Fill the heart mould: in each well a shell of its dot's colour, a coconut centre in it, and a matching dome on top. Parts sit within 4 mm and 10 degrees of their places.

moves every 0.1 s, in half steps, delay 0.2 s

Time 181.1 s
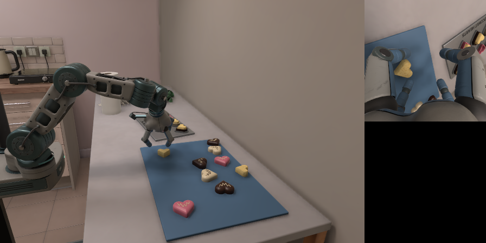C522 R471611488499587550569465563090t500445658i555500658m500555657r445500658e410539437

R500500500
hold
R507504501499498502500
R518508500500496503500
R524518502500494503500
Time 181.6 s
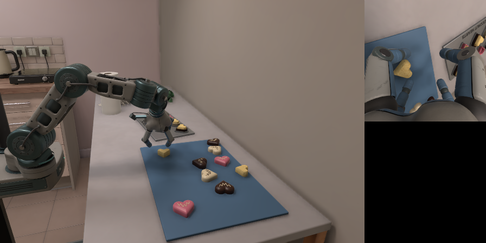C522 R471611488498587550568465564090t500445658i555500658m500555657r445500658e411540438

R523530501500494500500
R516536500500494500500
R506532500
R503522500
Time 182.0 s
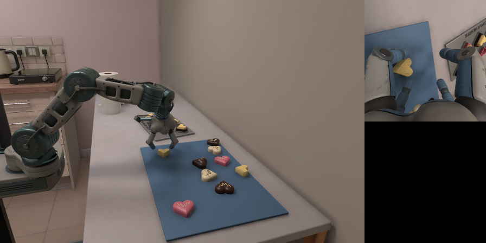C522 R475615488495587549566466567090t500445658i555500658m500555657r445500658e417544439

hold
R499502502
hold
Rt500503500i496500500m500496500r504500500
